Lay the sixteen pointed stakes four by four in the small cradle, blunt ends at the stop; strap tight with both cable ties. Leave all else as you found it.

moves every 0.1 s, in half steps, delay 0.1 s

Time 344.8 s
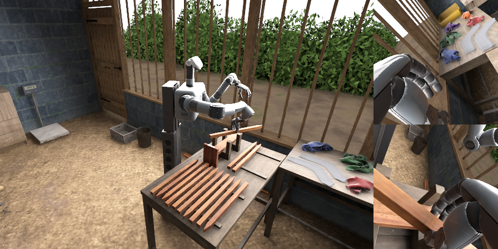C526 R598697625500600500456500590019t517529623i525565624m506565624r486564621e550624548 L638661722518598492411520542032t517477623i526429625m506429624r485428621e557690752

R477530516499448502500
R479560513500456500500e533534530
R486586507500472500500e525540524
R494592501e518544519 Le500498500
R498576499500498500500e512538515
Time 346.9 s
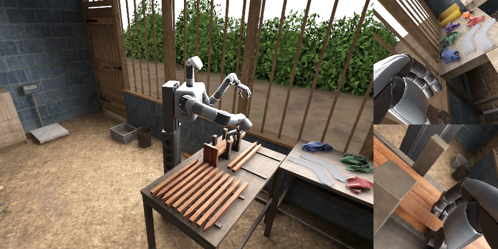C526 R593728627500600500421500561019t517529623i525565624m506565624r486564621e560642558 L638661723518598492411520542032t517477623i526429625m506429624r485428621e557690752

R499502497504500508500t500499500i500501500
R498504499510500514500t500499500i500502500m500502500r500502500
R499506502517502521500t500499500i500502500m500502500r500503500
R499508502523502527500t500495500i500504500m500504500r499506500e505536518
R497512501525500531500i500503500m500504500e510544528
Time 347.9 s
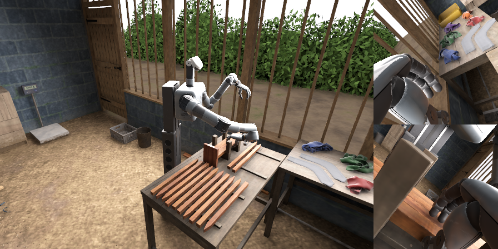C526 R592731628464589528430454555033t517521623i526571624m506571624r485571621e563657568 L638661722518598492411520542032t517477623i526429625m506429624r485428621e557690752

R506474494491500489500
R501448498485502483500
R496420502481504475500e487422448
R496396502475508469500e479398442
R499384502472518467500e469392446
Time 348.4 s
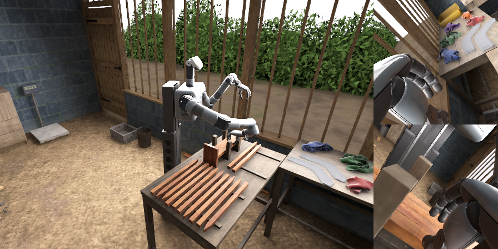C526 R594721627475595519426468560032t517523623i526571624m506571624r485571621e561647561 L638661722518598492411520542032t517477623i526429625m506429624r485428621e557690752

R504390501472532469500e461398454
R513422494480548479500
R521460487489558491500
R527484482497564498500
R527498482500566500500e463478475
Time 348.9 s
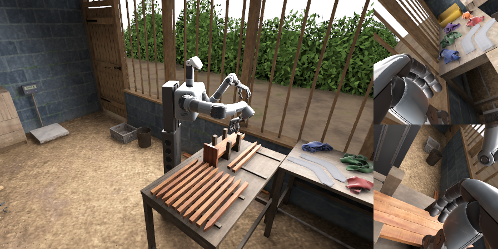C526 R597698625500600500449500586032t517523623i526571624m506571624r485571621e551624549 L637661723518598491411520542032t517477623i526429625m506429624r485428621e557690752

R526502483500566500500
R526498483500566500500
R524498485501566498500
R526498483501566498500
R527500482500566500500e477466494
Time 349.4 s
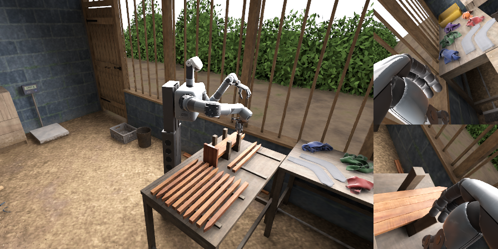C526 R604697621500600499510501600032t517523623i526571624m506571624r485571621e541619543 L638661722518598492411520542032t517477623i526429625m506429624r485428621e557690752

R526500483500566500500e484460502
R524500485501566498500e486472500
R523500484501566498500
R521500483502566501500
R521502483502566501500
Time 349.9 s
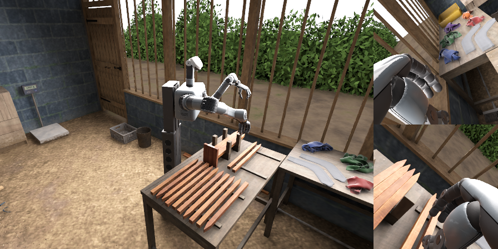C526 R612697616500600499567501574032t517523623i526571624m506571624r485571621e536612542 L638661723518598492411520542032t517477623i526429625m506429624r485428621e557690752

R523502480501566498500
R525500481499568497500
R525498481498568499500e518522505
R524498482500566500500e525514510
R524500482501566498500e532512517
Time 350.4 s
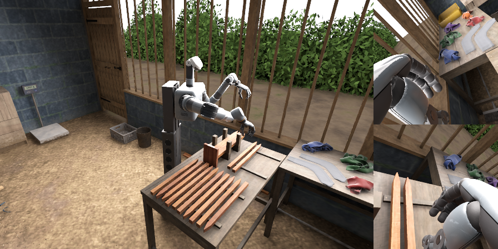C526 R618697610500600500598501520032t517523623i526571624m506571624r485571621e537620540 L638661722518598492411520542032t517477623i526429625m506429624r485428621e557690752

R525502481500568500500e540512522
R525502481500568500500e544508527
R524508482500566500500
R522536481500562500500
R518570483498556499500
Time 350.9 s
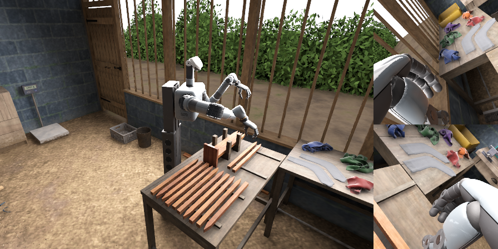C526 R625698605500600500591500459032t517523623i526571624m506571624r485571621e547623546 L638661722518598492411520542032t517477623i526429625m506429624r485428621e557690752

R512600489498534499500e539556531
R506616494500514500500e525560524
R499616497500504500500e519562522
R496608499e514558522
R499582502
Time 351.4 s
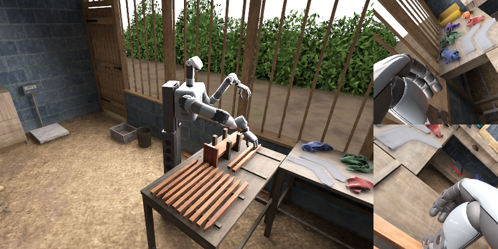C526 R628724602499600500575500434032t517523623i526571624m506571624r485571621e557639554 L638661722518598492411520542032t517477623i526429625m506429624r485428621e557690752

R499556502
R498530499
hold
hold
hold
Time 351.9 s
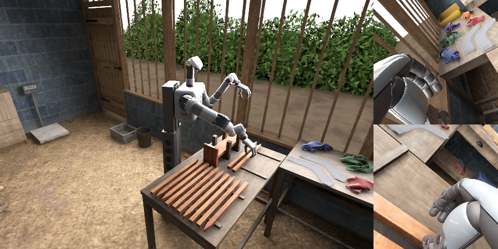C526 R627738603500600500576500434032t517523623i526571624m506571624r485571621e558646556 L638661722518598492411520542032t517477623i526429625m506429624r485428621e557690752

hold
hold
R497514505
R492528509
R495534504500498500500
R501528498
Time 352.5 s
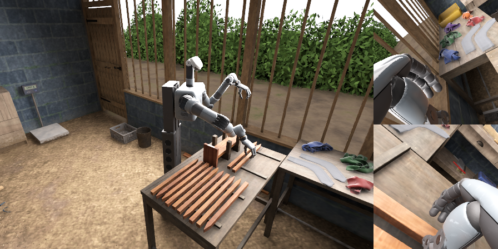C526 R627741603500600500576500434032t517523623i526571624m506571624r485571621e558648557 L638661722518598492411520542032t517477623i526429625m506429624r485428621e557690752

R505516496
hold
hold
hold
Rt500505500i500495500m500495500r501494500
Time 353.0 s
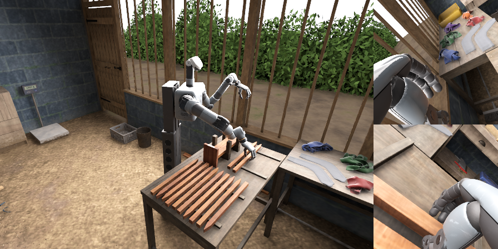C526 R627744603500600500576500435032t517522623i526571624m506571624r485571621e558651558 L638661722518598492411520542032t517477623i526429625m506429624r485428621e557690752

Rt500511500i499490500m500490500
Rt500504499i500499500m500499500
Rt502513496i500496498m500500499
Rt503525490i499489495m500497497
Rt504532487i499483494m500493497r500497499
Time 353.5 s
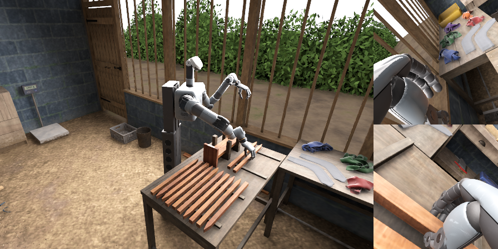C526 R627744603500600500576500435021t517529623i525567624m506567624r486566622e558651558 L638661722518598492411520542032t517477623i526429625m506429624r485428621e557690752

Rt503528488r500495498
Rt504530488i498479493m500490497r501492497
hold
hold
R497486501r500494498e504488501
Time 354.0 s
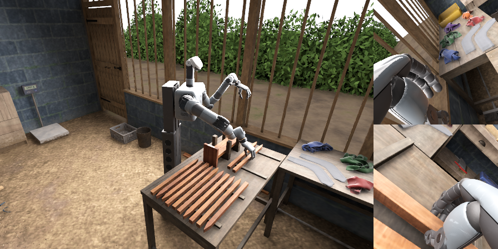C526 R627745603500600500576500435019t517530622i525566624m506566624r486565621e558651558 L638661722518598492411520542032t517477623i526429625m506429624r485428621e557690752

R496468502e502476494
R495442504e497466486
R494414506e495456482
R493398507e493444481
R492388509e491442482
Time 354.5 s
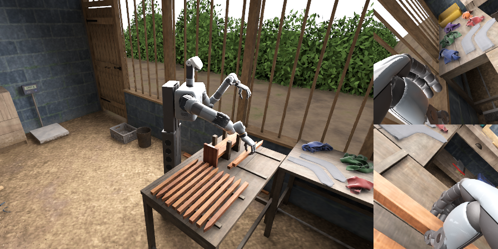C526 R626730604500600500576500435019t517530623i525565624m506565624r486565621e557644555 L638661722518598492411520542032t517477623i526429625m506429624r485428621e557690752

R488386511e488438482
R484386513e487440487 Le500502500
R469400528e492448494
R449420548
R430450564
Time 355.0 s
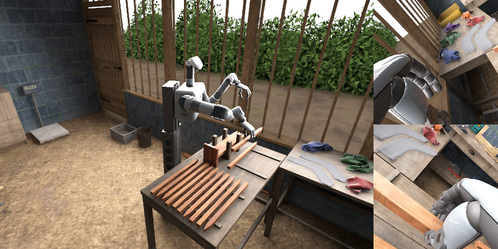C526 R620702609500600500576500435019t517530623i525565624m506565624r486565621e554628551 L638661722518598492411520542032t517477623i526429625m506429624r485428621e557690752

R418476575500498500500
R414496577e529504529
R414506577502498501500e535510538
R419524573e539524546
R427550566499498502500
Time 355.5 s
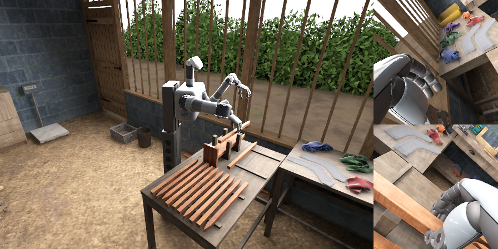C526 R598698629501600500577500437019t517530623i525565624m506565624r486565621e560627557 L638661722518598492411520542032t517477623i526429625m506429624r485428621e557690752

R441570552t503531487i498481493
R459582535
R474578521e515546532
R481558514e509532523
R490532508e504518512
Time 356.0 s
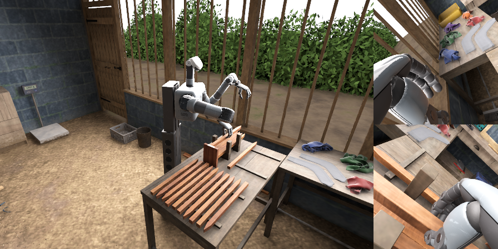C526 R586718640500600499578499437019t517530623i525565624m506565624r486565621e568642570 L638661722518598492411520542032t517477623i526429625m506429624r485428621e557690752

R495514504
hold
hold
hold
R487510501503500499500
R476524503
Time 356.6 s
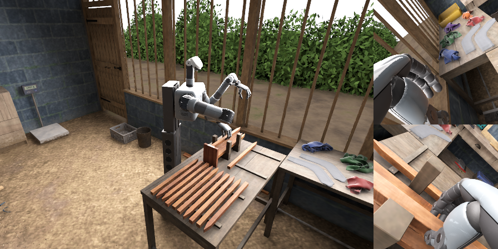C526 R585720641500600500578500437019t517530623i525565624m506565624r486565621e568643571 L638661722518598492411520542032t517477623i526429625m506429624r485428621e557690752

R474526502501498498500
R480522501
R487512501501500498500
hold
hold
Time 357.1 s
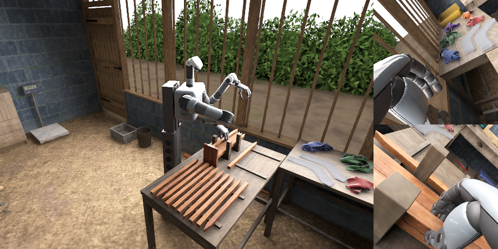C526 R580726641502600501578499438019t517530623i525565624m506565624r486565621e568647572 L638661722518598492411520542032t517477623i526429625m506429624r485428621e557690752

hold
R497502501t501516495i499490497m500496498r500497499
Rt499500500i500499500m500499500r500499500
Rt500499500i500501500m500501500r500501500
R496500499t500499500i500501500m500502500r500502500
Rt500499500i500502500m500502500r500502500
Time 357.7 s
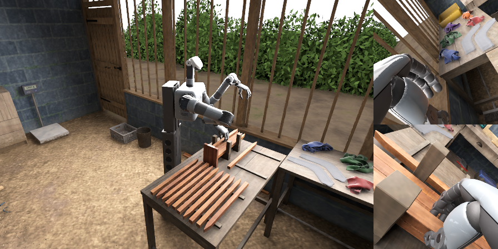C526 R580726641502600501578500437022t517528623i525567624m506566624r486565621e568648572 L638661722518598492411520542032t517477623i526429625m506429624r485428621e557690752

R497498501499500502500t500498500i500502500m500502500r500503500
R500498500t500497500i500502500m500503500r500503500
R500494500i500502500
R500476500m500501500e502484497
R500454500500502500500t500498500i500499500r500501500e503474492
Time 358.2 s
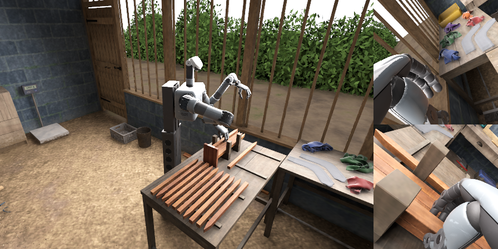C526 R579726641501600501578500437028t517525623i526570625m506570624r485570621e568648572 L638661722518598492411520542032t517477623i526429625m506429624r485428621e557690752

R503426499500504500500t500498501i500499500r500501500e501466488
R508408496499504502500t500498501i500499500e497460483
R527404482499504502500i500501500e488452471
R549412466499504502500e480444458
R572440450
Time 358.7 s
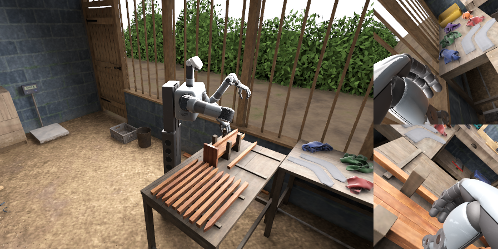C526 R582706640500600501576500435031t517523624i526570625m506571624r485571621e567638567 L638661723518598492411520542032t517477623i526429625m506429624r485428621e557690752

R586470437m500501501
R595488431
R596498429e469480467
R595508431500500500500e476486474
R591520436502500501500e483498482
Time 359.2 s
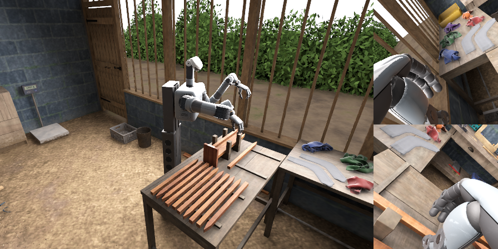C526 R605697623499600500576501434032t517523624i526571625m506572625r485571621e558629555 L638661722518598492411520542032t517477623i526429625m506429624r485428621e557690752

R575552446506500506500
R553584461511500512500
R525608481514500514500
R501616498516500516500e506554509
R490612508516500516500e505550511
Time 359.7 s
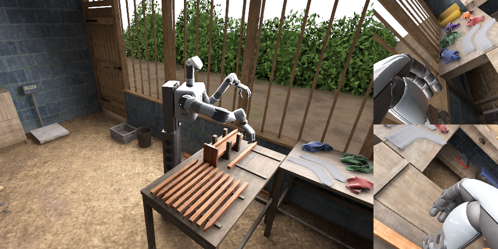C526 R622714611490599508575513435032t517523624i526571625m506572625r485571621e556635553 L638661722518598492411520542032t517477623i526429625m506429624r485428621e557690752

R490600508514500514500e506550513
R493576507509500511500e504540512
R494554506507500507500e502526508
R497526501e501516506
R497508501
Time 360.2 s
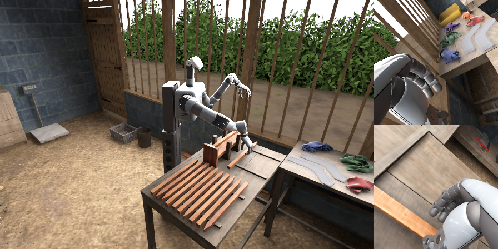C526 R620737613478596519572529437032t517523624i526571625m506572625r485571621e557646556 L638661722518598492411520542032t517477623i526429625m506429624r485428621e557690752

hold
hold
R498514506
R499528509
R508534498495500497500
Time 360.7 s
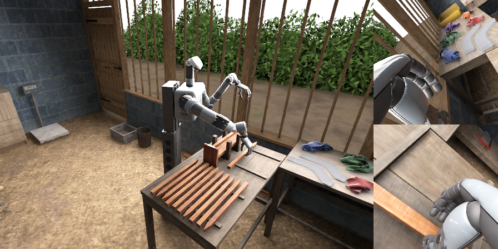C526 R620739613478596519572529437032t517523624i526571625m506572625r485571621e557648556 L638661722518598492411520542032t517477623i526429625m506429624r485428621e557690752

R522532481491500492500
R528518473487500484500
R528502473483500479500
R524494478483500479500e507498507
R521496483483500482500
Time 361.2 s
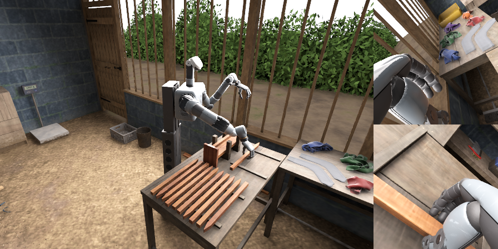C526 R625745609488599510575515435033t516522624i526571625m506572625r485571621e558652559 L638661722518598492411520542032t517477623i526429625m506429624r485428621e557690752

R516496487488500485500
R511498491492500490500t501502499
hold
R501498498
hold
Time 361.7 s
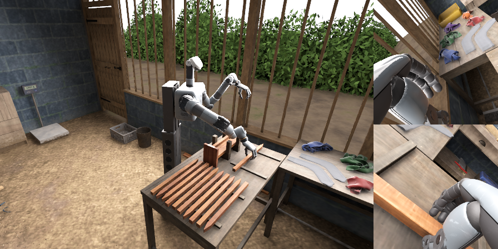C526 R630744605500600500575500434032t517523623i526571625m506572625r485571621e559652560 L638661722518598492411520542032t517477623i526429625m506429624r485428621e557690752

hold
Rt500502500i500498500m500497500r500497500
Rt500507501i499492500m500491500r501492500
Rt499505501i499494500m500494500r500495500
Rt500507499i500497499m500499499r500497500
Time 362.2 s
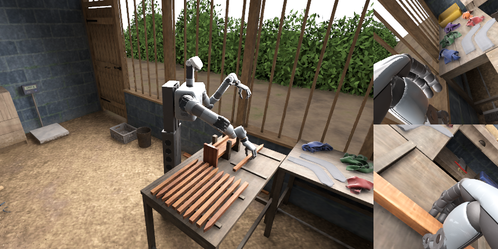C526 R630744605500600500575500434024t517526624i525567625m506566625r486566621e559652560 L638661722518598492411520542032t517477623i526429625m506429624r485428621e557690752

Rt502518494i499493497m500498498
Rt504530487i499485494m500494496
R500500500t504530487i499483494m500492497r500494498
Rt503531487i498479493m500488496r501493498
hold
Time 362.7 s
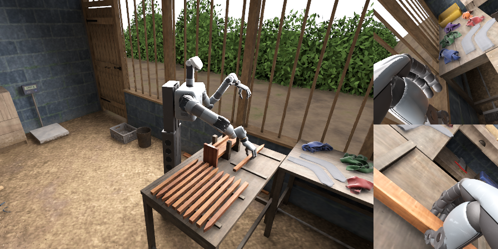C526 R630744605500600500575500434019t517531622i525567624m506566624r486566621e559652560 L638661722518598492411520542032t517477623i526429625m506429624r485428621e557690752

hold
R500496500t504531486
R497480501
R496456502
R494430506e498460484
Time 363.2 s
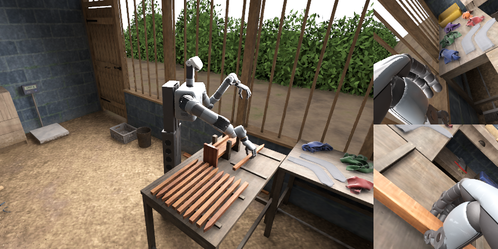C526 R629742605500600500575500434019t517530623i525566624m506565624r486564621e559652560 L638661722518598492411520542032t517477623i526429625m506429624r485428621e557690752

R493410507e498446482
R493394507
R492388509
R489386512e493444486
R482390517e492442487
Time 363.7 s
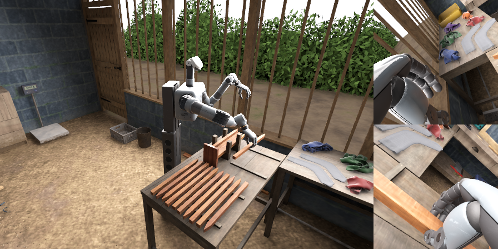C526 R627716607500600500576500435019t517530623i525566624m506565624r486564621e557639554 L638661722518598492411520542032t517477623i526429625m506429624r485428621e557690752

R463406530e493456493
R440430546e498468499
R424460560500498500500e506484506
R414484567e514500514
R410500570499498502500e525506527
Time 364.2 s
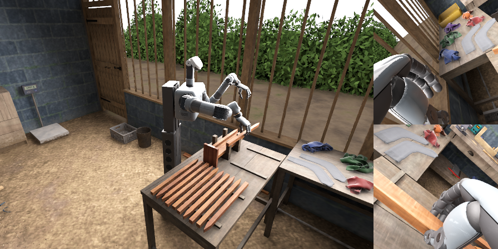C526 R613697619501600500576500435019t517530623i525566624m506565624r486564621e556628553 L638661722518598492411520542032t517477623i526429625m506429624r485428621e557690752

R413506569499496502500
R419530564
R430556554
R455576535e523548534
R476582518e514544526
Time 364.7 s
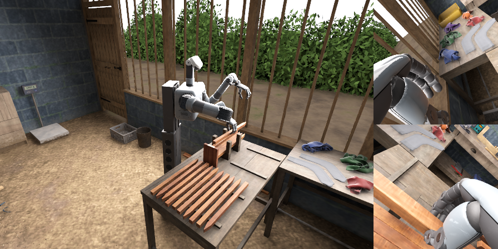C526 R592705635500600499578499437019t517530623i525566624m506565624r486564621e564635562 L638661722518598492411520542032t517477623i526429625m506429624r485428621e556690751

R487568508502498501500e506532513
R495546504e502522508
R497524501e501510506
hold
hold
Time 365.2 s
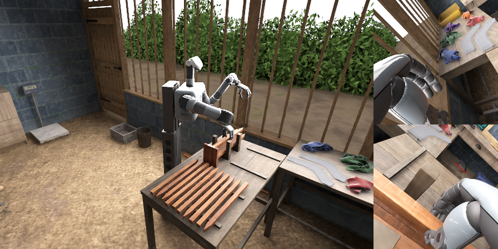C526 R589719637500600500578500437019t517530623i525566624m506565624r486564621e566643566 L638661722518598492411520542032t517477623i526429625m506429624r485428621e557690752

R500498500
R497498501
R489502502500498500500
R479506503501496498500
R479510503501496498500t503531487m500490497r500494498
R486512500
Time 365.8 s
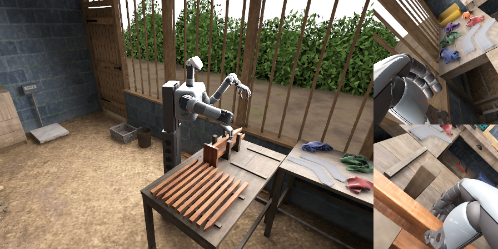C526 R587720637500600500579500439019t517530623i525566624m506565624r486564621e566644566 L638661722518598492411520542032t517477623i526429625m506429624r485428621e557690752

R493508500
hold
hold
hold
Rt501517495i499489497m500495498r500497499
R497500501t500501500i500499500m500499500r500499500
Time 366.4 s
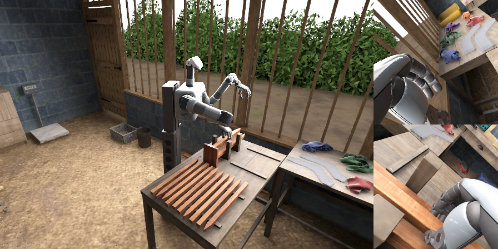C526 R585722637501600501579500439019t517530623i525566624m506565624r486564621e565645566 L638661722518598492411520542032t517477623i526429625m506429624r485428621e557690752

R497502501504500505500t500499500i500501500m500501500r500501500
R497502501508500513500t500499500i500502500m500502500r500502500
R497504501515500520500t500499500i500502500m500502500r500503500
R499506502520500523500t500498500i500502500m500502500r500503500
R499506502523500527500t500497499i500503499m500503499r500504500
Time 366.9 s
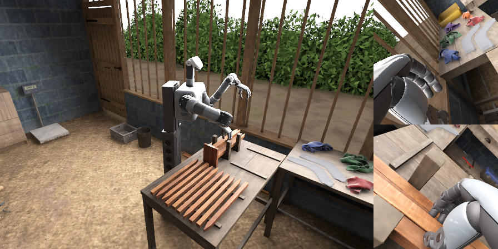C526 R585722638492599507579511439024t517527623i526569625m506568625r486566621e563645563 L638661722518598492411520542032t517477623i526429625m506429624r485428621e557690752

R499508502522500529500m500503499e478492468
R500508500519498525500m500501499e483492479
R500506500514498519500t500499500
R502504497
R503500495500500500500i500498500m500498500
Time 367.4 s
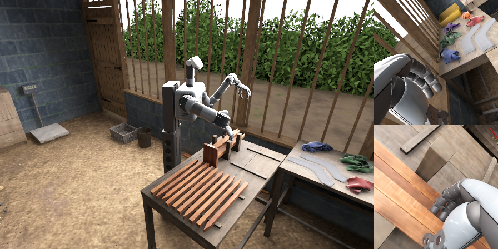C526 R585724638470592524574538444032t517525622i526573624m506573624r485570621e558644556 L638661722518598492411520542032t517477623i526429625m506429624r485428621e557690752

R502482497496502492500i500498500
R500462500489504488500
R498440503483504482500t500499501i500499501
R499424502478504476500i500498501
R506414494477506473500i500499501e525450527
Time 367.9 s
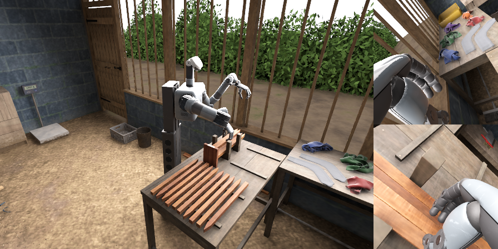C526 R585716637478596518575529441031t517524623i526571624m506571624r485570621e559640557 L638661722518598492411520542032t517477623i526429625m506429624r485428621e557690752

R516414484476506474500i500499500
R533428465482504481500
R550450447487502487500
R556472439493502493500
R552486444
